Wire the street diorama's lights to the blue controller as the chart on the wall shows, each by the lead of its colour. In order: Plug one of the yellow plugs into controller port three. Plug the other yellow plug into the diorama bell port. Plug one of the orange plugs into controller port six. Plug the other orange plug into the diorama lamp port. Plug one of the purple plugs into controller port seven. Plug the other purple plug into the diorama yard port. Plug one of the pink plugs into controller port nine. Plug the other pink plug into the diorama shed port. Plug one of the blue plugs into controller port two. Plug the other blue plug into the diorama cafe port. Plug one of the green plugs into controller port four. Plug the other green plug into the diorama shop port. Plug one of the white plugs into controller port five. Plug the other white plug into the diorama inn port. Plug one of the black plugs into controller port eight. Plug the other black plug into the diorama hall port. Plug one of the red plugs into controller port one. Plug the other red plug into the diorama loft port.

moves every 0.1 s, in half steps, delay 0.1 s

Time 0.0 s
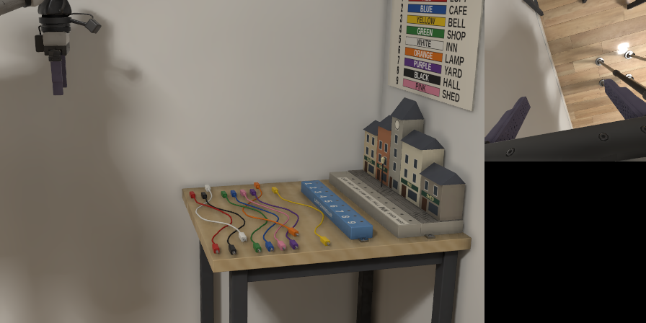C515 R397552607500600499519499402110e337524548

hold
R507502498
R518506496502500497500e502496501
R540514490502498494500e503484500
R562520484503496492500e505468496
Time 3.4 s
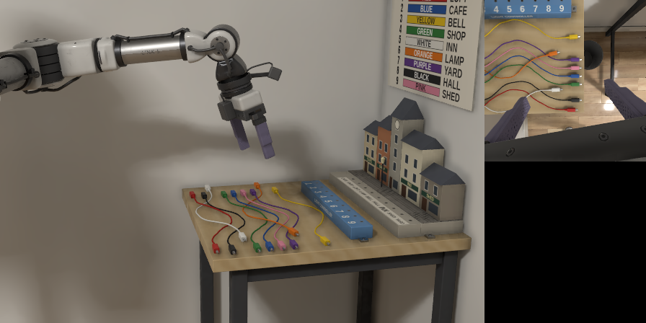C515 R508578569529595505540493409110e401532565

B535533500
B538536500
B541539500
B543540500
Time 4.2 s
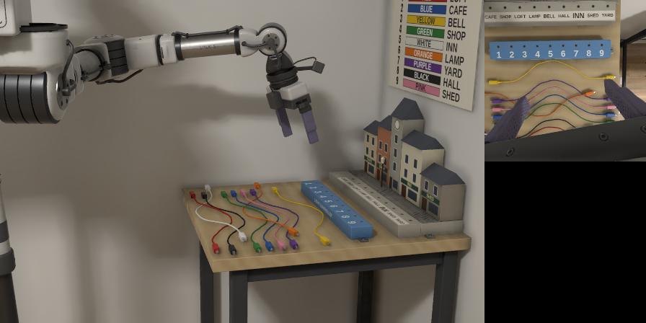C515 R535579606529596505540493409110e428532602

B527525500
B520519500
B513512500
B506506500
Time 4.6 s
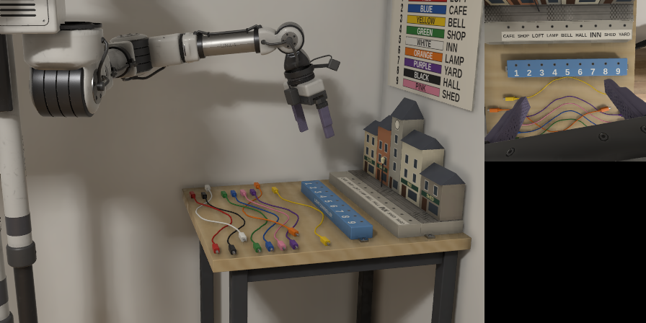C515 R545579620529596505540493409110e437532615

hold
hold
hold
hold
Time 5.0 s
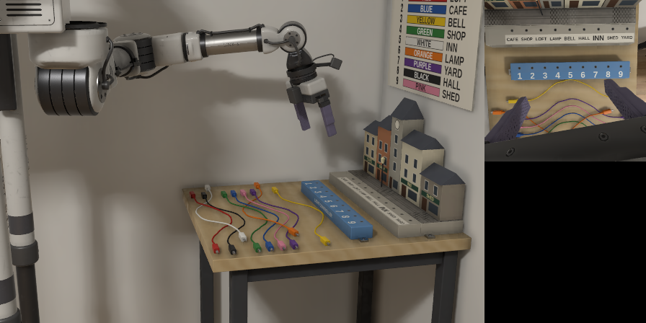C515 R546579621529596505540493409110e439532617

hold
hold
hold
E494492
E487483
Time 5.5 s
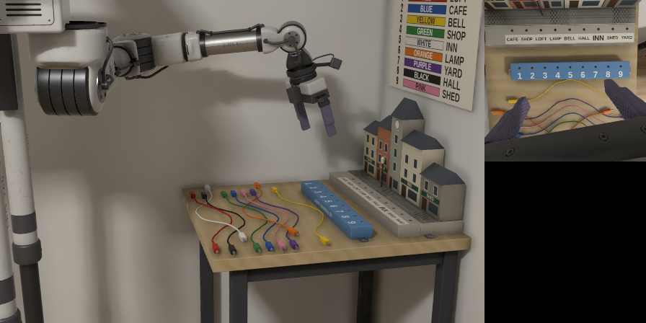C515 R546579621529595505540493409110e439532617

E484479
hold
hold
hold
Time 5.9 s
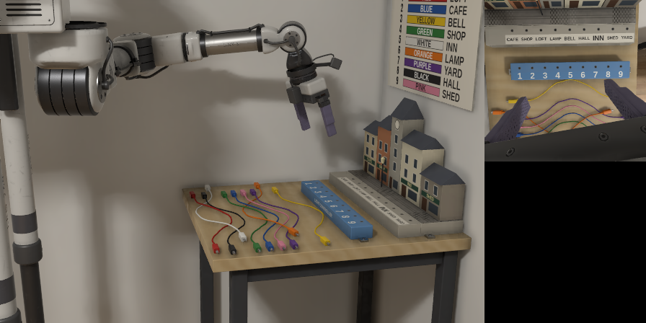C515 R546579621529596505540493409110e439532617

hold
hold
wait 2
R489512517507514512460
R476524532512528522460
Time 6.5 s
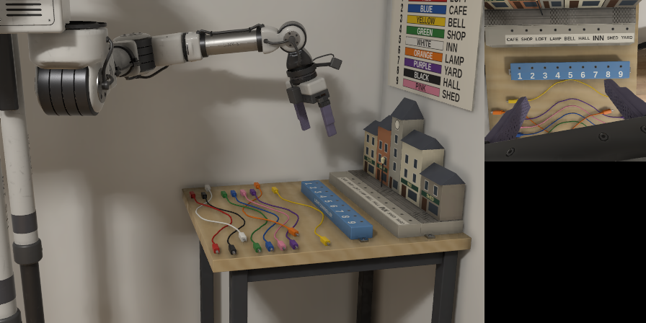C515 R545579621528596505539494408110e439532617

R471528541516536527460
R471530541519540529500
R473530542520542532460
R473530542520540532460e526482493
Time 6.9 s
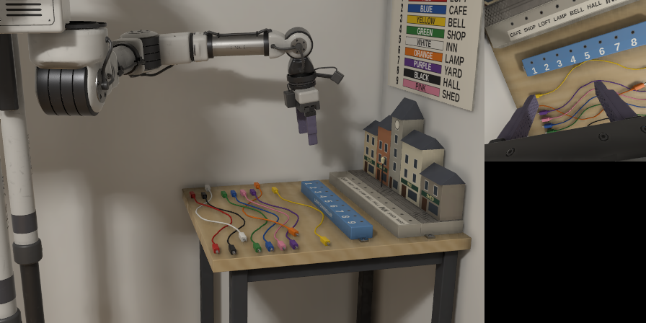C515 R539585630511599512512511401076e442530616

R473528542518540531462
R473526542518540531500
R473528542520542532500
R474528540520542532500
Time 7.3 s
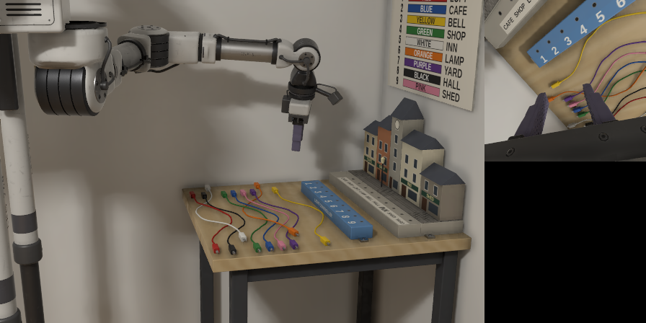C515 R533591639493597525478523405044e447528615

R474530540518540531500
R475530538518540531500e515492495
R478532538518540531500
R479532536519542529500
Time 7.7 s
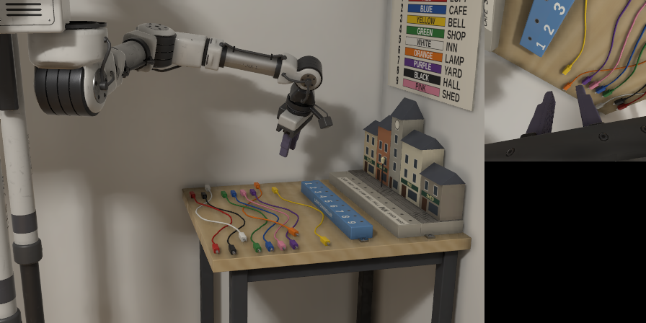C515 R528598648481589542444526421032e450527614

R481536533519542529500
R482540531518540531500
R485544526518540531500
R487546523519542529500e511506498
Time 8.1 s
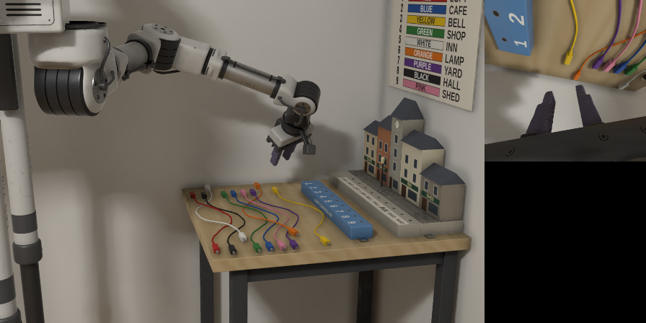C515 R524606655478577560418519445032e452528614

R487548523519542529500e514508497
R488546521519538529500e512508496
R490542515515530524500
R491532513511522517500
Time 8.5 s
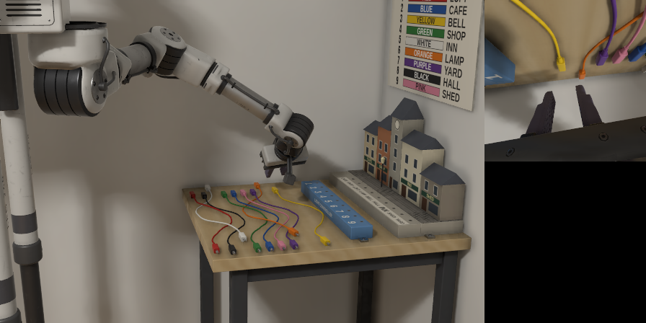C515 R521616660483563575404504474032e455530613

R495520508504512508500
hold
hold
hold
R504488501500496500500
